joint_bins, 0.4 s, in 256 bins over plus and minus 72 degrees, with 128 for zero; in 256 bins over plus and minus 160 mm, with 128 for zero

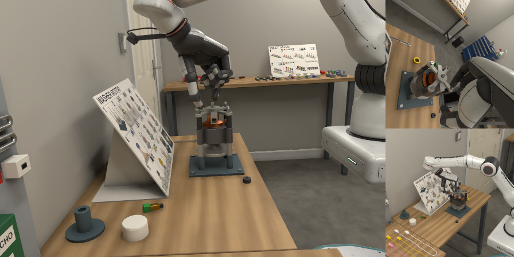R joints -15 34 70 -79 150 73, 568 70 1017, -20 9 -98, -56 -83 4, 33, tips 22 28 167, 22 104 164, 9 62 105, -14 57 93, -30 56 85. Torso joints 470. Base. Camera 599 871 1165, 2 -96 -27, -100 0 -6

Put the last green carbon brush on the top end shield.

119 129 128 128 116 117 46 129 131 125 129 125 126 128 128 125 128 128 126 127 129 125 128 128 128 128
